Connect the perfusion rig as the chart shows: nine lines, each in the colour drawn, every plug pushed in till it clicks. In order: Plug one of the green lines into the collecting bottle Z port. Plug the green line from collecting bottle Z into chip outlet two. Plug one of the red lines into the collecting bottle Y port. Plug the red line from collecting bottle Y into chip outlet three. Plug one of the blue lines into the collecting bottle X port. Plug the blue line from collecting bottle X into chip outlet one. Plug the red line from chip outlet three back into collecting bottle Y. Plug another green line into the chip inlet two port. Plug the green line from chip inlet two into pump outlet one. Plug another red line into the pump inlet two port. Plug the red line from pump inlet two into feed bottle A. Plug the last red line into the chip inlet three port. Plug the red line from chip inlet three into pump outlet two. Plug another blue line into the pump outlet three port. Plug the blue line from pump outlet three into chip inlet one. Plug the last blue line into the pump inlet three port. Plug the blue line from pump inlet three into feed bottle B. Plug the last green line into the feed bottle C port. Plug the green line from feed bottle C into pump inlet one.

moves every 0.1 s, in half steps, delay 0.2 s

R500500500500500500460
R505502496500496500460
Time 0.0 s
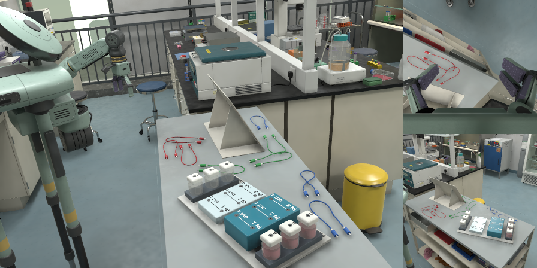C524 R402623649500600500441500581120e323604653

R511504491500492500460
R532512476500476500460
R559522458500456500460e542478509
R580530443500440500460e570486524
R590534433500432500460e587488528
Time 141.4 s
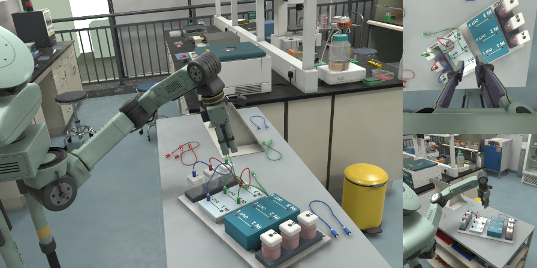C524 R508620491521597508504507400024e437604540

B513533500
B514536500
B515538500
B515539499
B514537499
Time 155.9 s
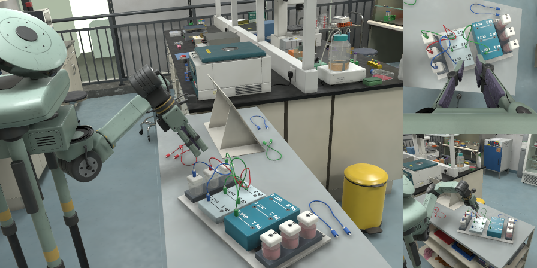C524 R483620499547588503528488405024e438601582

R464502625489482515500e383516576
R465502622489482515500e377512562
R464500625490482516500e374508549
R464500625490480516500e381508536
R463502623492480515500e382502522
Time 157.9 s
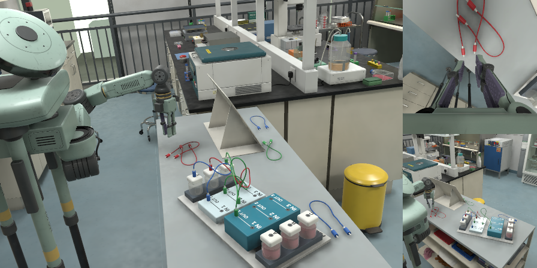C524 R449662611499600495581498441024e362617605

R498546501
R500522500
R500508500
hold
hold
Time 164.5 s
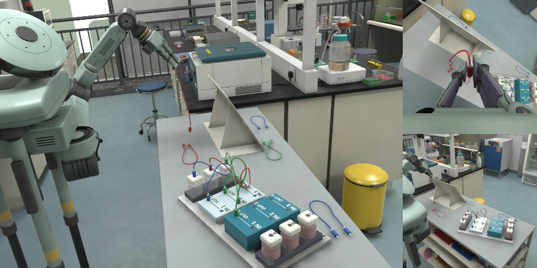C524 R464584618562576519557472423011e364603601

hold
hold
hold
hold
hold
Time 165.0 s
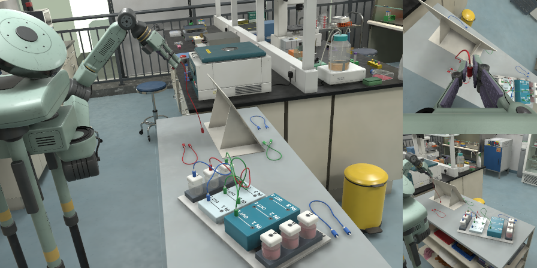C524 R464584618562576519557472423011e364603601

hold
hold
hold
hold
hold
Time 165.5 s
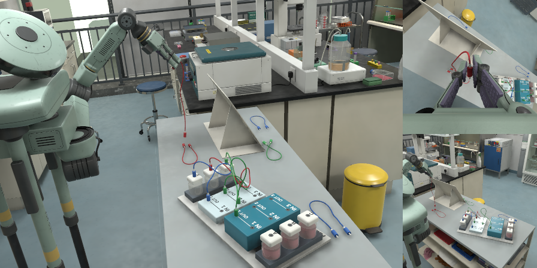C524 R464584618562576519557472423011e364603601

hold
hold
hold
hold
hold
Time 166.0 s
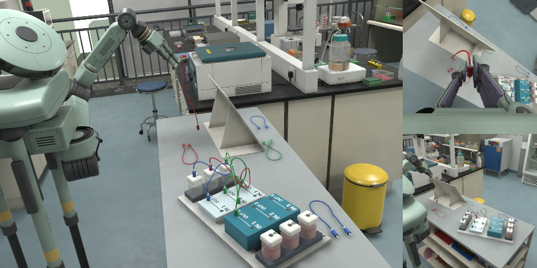C524 R464584618562576519557472423011e364603601

hold
hold
hold
hold
hold
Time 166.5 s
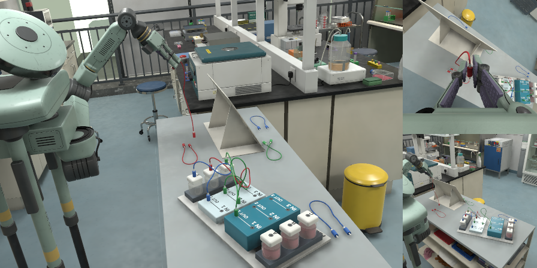C524 R464584618562576519557472423011e364603601

hold
hold
hold
hold
hold
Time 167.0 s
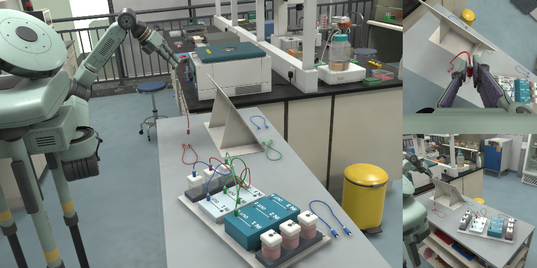C524 R464584618562576519557472423011e364603601

hold
hold
hold
hold
hold
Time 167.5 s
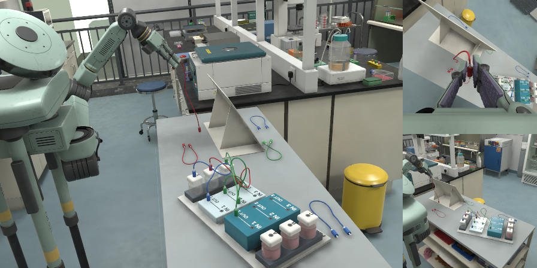C524 R464584618562576519557472423011e364603601

hold
hold
hold
hold
hold
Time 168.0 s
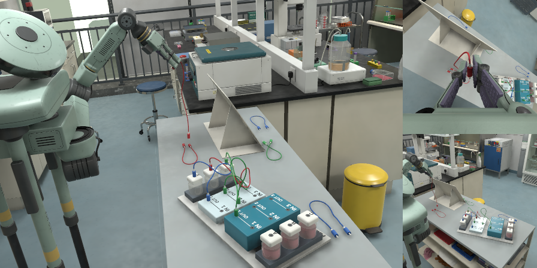C524 R464584618562576519557472423011e364603601

hold
hold
hold
hold
hold
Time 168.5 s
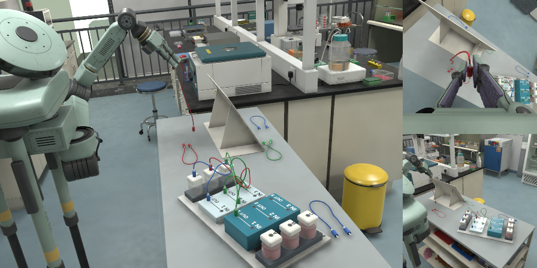C524 R464584618562576519557472423011e364603601

hold
hold
hold
hold
hold
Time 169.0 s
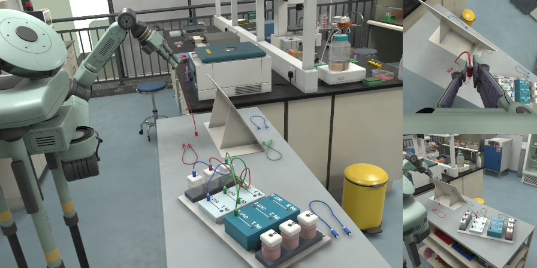C524 R464584618562576519557472423011e364603601

hold
hold
hold
hold
hold
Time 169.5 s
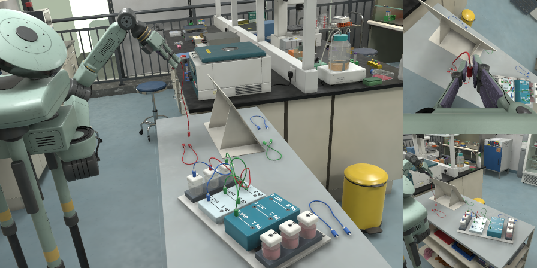C524 R464584618562576519557472423011e364603601

hold
hold
hold
hold
hold
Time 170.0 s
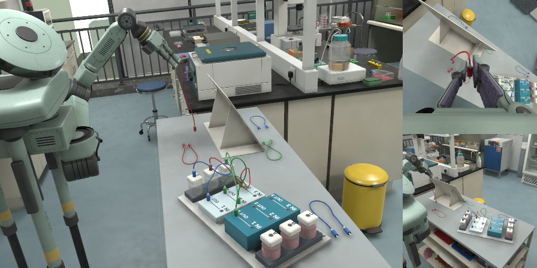C524 R464584618562576519557472423011e364603601

hold
hold
hold
hold
R501500492499502498500
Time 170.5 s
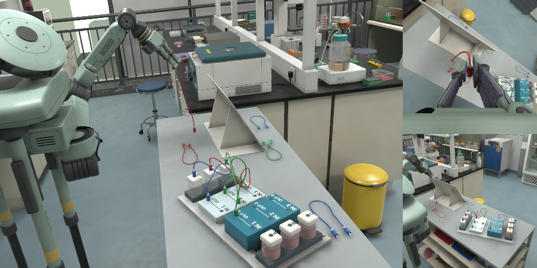C524 R464584618562576519557472423011e364603601

R504500483496502498500
R508498472493504501500
R512498458490504501500
R514498446487506500500
R518496438484506500500
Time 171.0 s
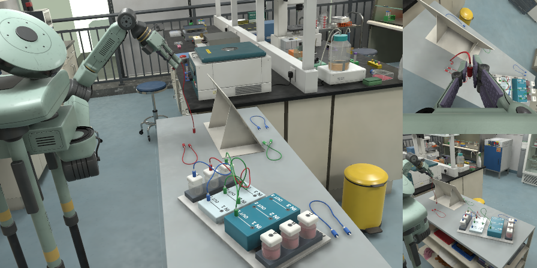C524 R465584613562577514556469423011e365603601

R523496425482508500500
R528496416480508498500
R538496412479508500500
R548498412480510501500e552496506
R561500411480510501500e578508512
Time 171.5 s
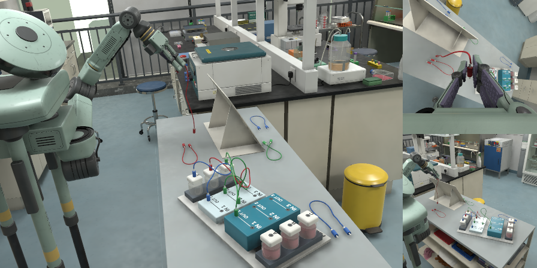C524 R472583592563577497551456426011e372601601

R569502418482508500500e583508508
R580502427484506500500e580498498
R587502439487506500500
R596504450492506499500
R605508460494504500500e594496481
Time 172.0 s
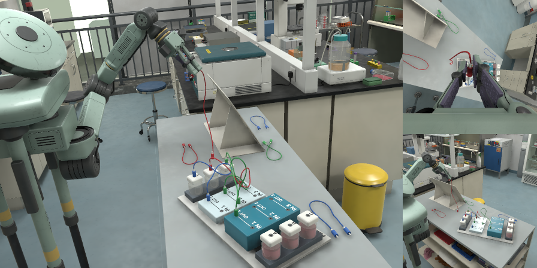C524 R489583573561577482547446430011e393600602

R612514468498502501500e607504475
R613522475505500503500e599498465
R611530476510498505500e603502457
R609536473512498505500e600504451
R605546469514498507500e588500446
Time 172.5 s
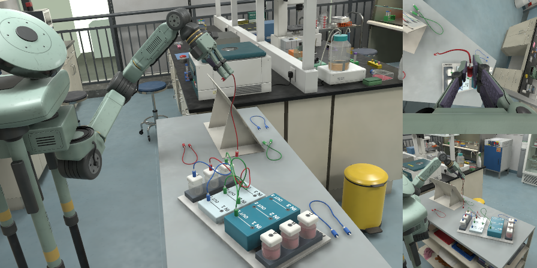C524 R518587563558579479547446429011e420599593

R599554463516496510500e582494438
R590560458519496510500
R582566451520496512500
R573574443523496512500
R565580434525494510500
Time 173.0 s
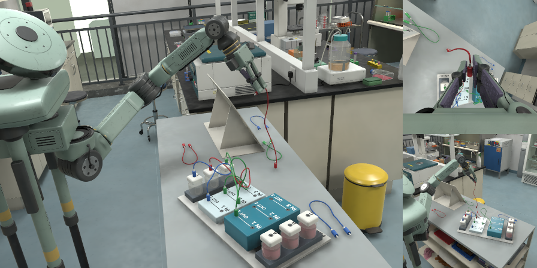C524 R547603551549587492553463424011e443599576

R556584426526494509500
R549584419526496506500
R544584413525496502500
R536582409526496499500
R524574408525496495500
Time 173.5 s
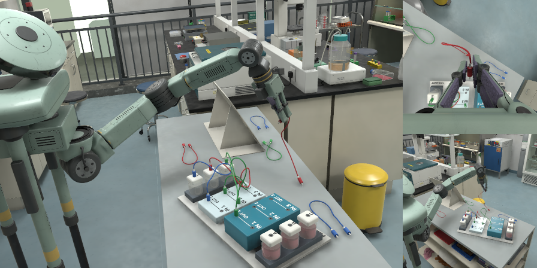C524 R560623533542590512558484420011e458602556

R513566407525496492500
R496558406522498489500
R484552401521498485500
R470542402520498480500
R458536402520500480500
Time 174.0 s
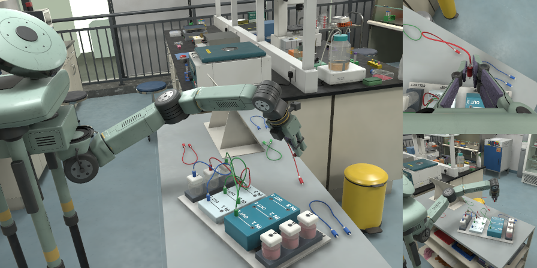C524 R563642505548581534561498421011e465606542

R452534407517500480500
R449532415516500481500
R448528426515500484500
R446522436512500487500
R446518443510500487500
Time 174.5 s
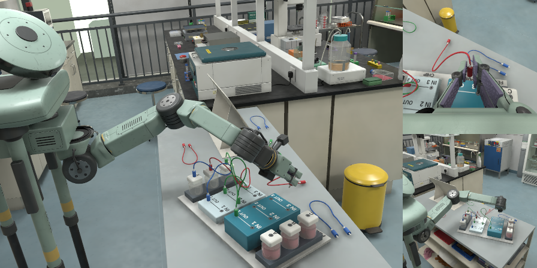C524 R552651483560566545561500420011e467606531

R450514453509500489500
R460514463506498492500
R470514471503498495500
R478512480503500497500
R485510489503500497500
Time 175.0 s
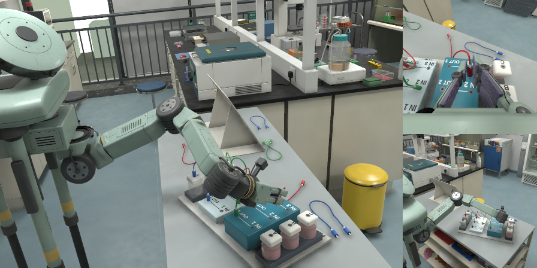C524 R538655469567555551561499421011e468607522

R492510494
R497508497
hold
hold
hold
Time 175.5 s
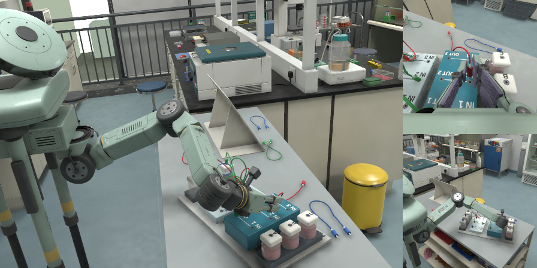C524 R536657468567553552561500421011e468607521

hold
hold
R499510498
R498520494
R499520496
R499512498
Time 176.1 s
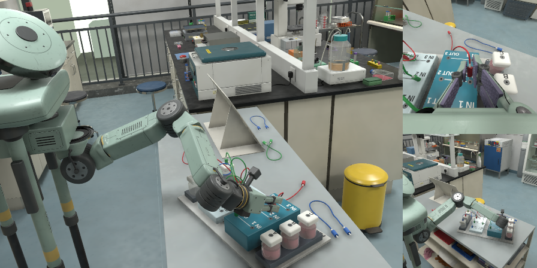C524 R536659467567553552561500421011e469608520

R497508500
R497508497
R493506495501500502500
R491502492
R488500489497500505500
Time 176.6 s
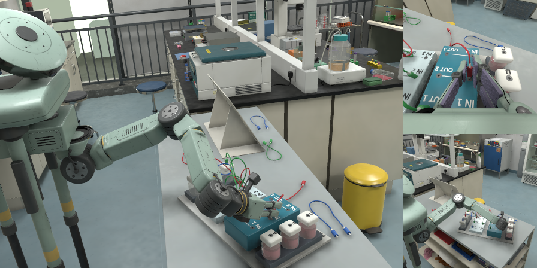C524 R536661467567553552561500421011e469610520

R487500490490500513500
R488500492484502524500
R493502495478502529500
R497504497475500532500
R500502500476500531500
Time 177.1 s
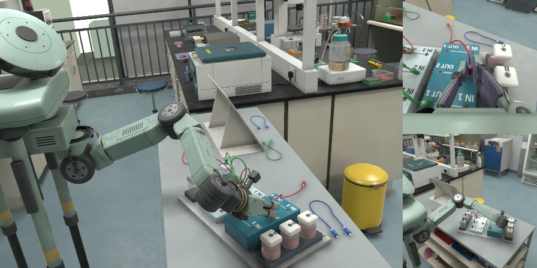C524 R534661465559566545561500421012e469609523

R500502500486500520500
R499502498495500510500
hold
hold
R497502497498502501494
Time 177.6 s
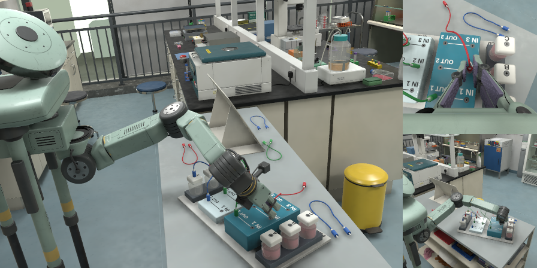C524 R534661466549579538561500421011e470611526

R497502497498502501494
R497502497498500501494
hold
hold
R496508498
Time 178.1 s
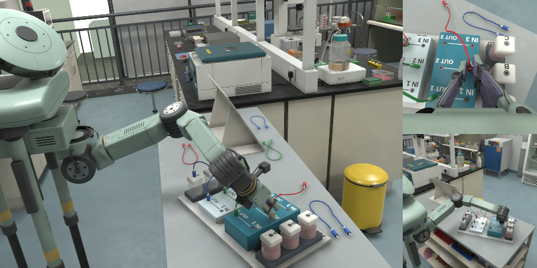C524 R534661466549579538561500421011e470611526

R496518498
R496526498
R497530497
R497530497
hold
